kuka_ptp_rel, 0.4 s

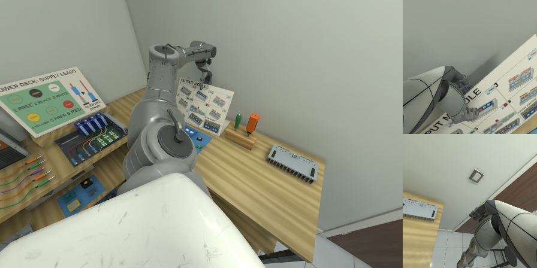R joints 94 49 -59 109 -108 96 -104, 560 -46 405, 0 0 -100, 100 0 0, 104, tips 9 -10 133, 25 112 135, 7 113 135, -11 113 131. L joints 55 91 -66 52 105 -65 -3, 506 838 243, -28 -13 -95, -87 -39 30, 42, tips 14 -22 134, 25 -80 135, 7 -80 136, -11 -80 131. Torso joints 759. Base. Head 63 45. Camera 93 76 660, 32 63 -71, 89 -46 0

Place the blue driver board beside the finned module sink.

L: PTP_REL {A1 -1.08, A2 4.22, A3 0.94, A4 6.36, A5 -0.26, A6 4.67, A7 2.89}
